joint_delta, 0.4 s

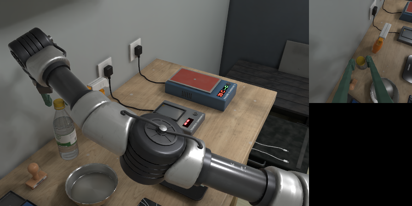R joints 59 70 -95 42 62 84 37, 66 -745 1105, -40 -32 -86, -63 78 0, 36. Torso joints 169. Camera 559 -127 1623, -70 -41 -58, -51 86 1

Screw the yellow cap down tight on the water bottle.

R497499497517512493464520
